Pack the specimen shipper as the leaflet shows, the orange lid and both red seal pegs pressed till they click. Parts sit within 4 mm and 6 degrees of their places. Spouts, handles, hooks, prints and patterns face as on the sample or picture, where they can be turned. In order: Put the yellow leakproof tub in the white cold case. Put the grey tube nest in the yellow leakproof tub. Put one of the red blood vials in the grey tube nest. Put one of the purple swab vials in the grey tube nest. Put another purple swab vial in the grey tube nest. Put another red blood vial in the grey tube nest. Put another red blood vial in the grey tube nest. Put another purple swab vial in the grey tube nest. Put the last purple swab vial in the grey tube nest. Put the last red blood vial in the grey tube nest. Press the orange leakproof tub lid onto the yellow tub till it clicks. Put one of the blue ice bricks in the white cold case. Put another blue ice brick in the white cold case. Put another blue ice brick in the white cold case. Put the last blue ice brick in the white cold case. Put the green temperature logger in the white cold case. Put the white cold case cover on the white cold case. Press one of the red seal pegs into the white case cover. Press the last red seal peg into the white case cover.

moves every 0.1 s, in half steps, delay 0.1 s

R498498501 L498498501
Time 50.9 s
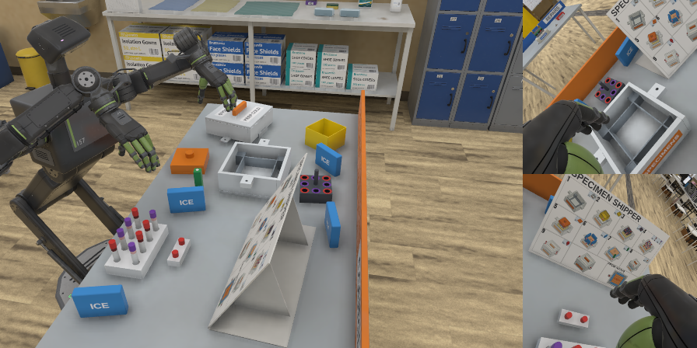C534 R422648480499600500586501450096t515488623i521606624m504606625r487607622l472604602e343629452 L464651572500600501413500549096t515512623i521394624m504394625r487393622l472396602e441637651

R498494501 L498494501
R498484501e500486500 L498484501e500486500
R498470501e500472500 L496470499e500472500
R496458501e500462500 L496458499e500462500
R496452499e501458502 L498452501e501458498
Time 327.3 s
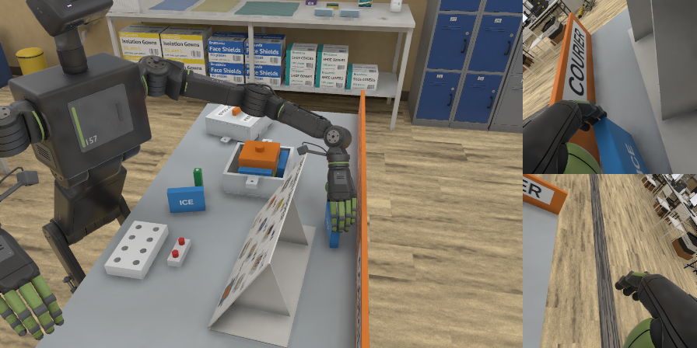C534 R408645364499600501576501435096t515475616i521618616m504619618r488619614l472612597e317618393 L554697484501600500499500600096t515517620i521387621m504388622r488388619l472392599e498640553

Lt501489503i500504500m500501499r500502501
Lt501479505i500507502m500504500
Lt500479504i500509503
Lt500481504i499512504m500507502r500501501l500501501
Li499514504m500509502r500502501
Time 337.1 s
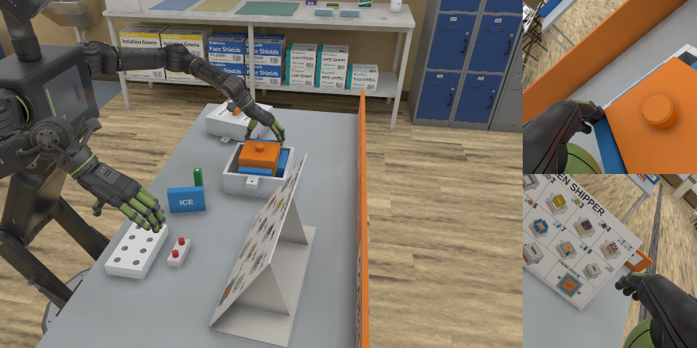C534 R434645417499600500598501479096t515475616i521618616m504619618r488619614l472612597e340618399 L504690575501600501402501519096t515514622i521389621m505389623r488392621l472394601e422631631

L498516499
hold
L496500499
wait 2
L498500501t500488502i500511503m500508501
Lt500496501i500504502m500503501
Lt500501499i500499499m500499499r500499499l500499499
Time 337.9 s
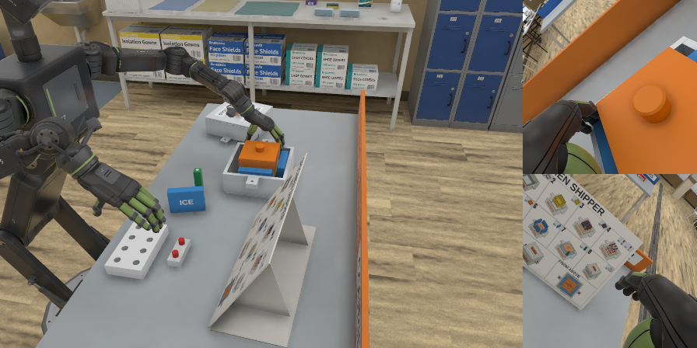C534 R434645417499600500598501479096t515475616i521618616m504619618r488619614l472612597e340618399 L504694575502600500402502520096t515513622i521389621m504389623r488392621l472394601e422634630

L498496501t499504498i500497498m500497498r500496498l500497498
L498490501t499506497i500496497m500496497r500494497l500494496
L498478501t500504498i500498499m500498499r500495497l500496497
L497462503t500505498i500493495m500494496r500491494l500493494
L496446501t501507496i501493495
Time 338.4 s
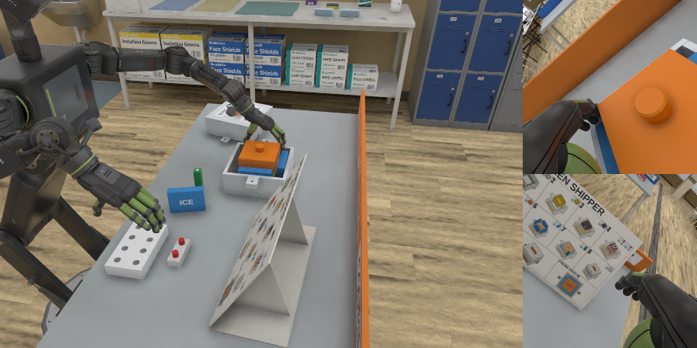C534 R434645417499600500598501479096t515475616i521618616m504619618r488619614l472612597e340618399 L504692575502600500402502520096t515519619i521384618m504385620r488387618l472389598e422633630

L489428493500498500500i500496497l499495496
L477422480t499504497i500501501m500499499e505466503
L456438459501494502500t499501499
L436464440501490502500
L426486428500490500500
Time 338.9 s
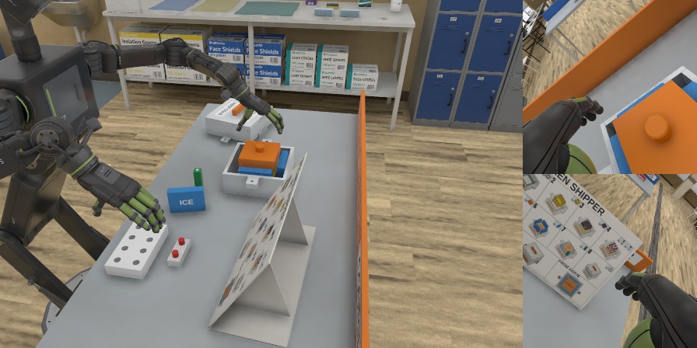C534 R434645417499600500598501479096t515475616i521618616m504619618r488619614l472612597e340618399 L499676571502600501402501518096t515526615i521380615m504380617r488380613l471383593e423626632

L424500429500490500500
L424512427501490502500
L426516428501490502500e522510462
L424518429501492502500e525510451
L427516430500492500500e524516447
